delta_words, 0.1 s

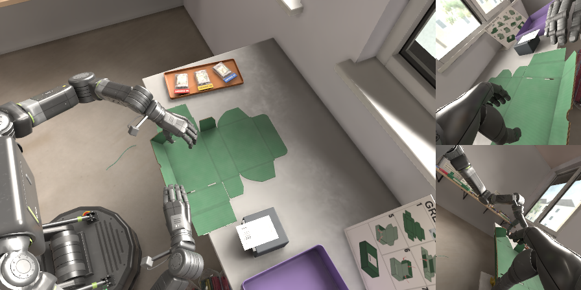R -134 957 321, -14 81 56, -20 -58 79, 96, tips 15 -12 123, 21 106 124, 4 106 125, -13 107 122, -28 104 102. L -120 966 560, 13 99 -4, -94 14 30, 60, tips 15 -10 124, 21 -84 125, 4 -85 125, -12 -86 122, -28 -87 109. Base. Camera 1817, 1 87 50, 100 -1 0

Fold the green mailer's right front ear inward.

R left 10 down 30 away 9 tipaway 6 tipleft 2t500500501i500500500r500500500 L right 2 down 36 near 3 tipaway 2 cw 1 tipleft 5 open 1t500500500i500500500m500500500r500500500l500499500 B500500500
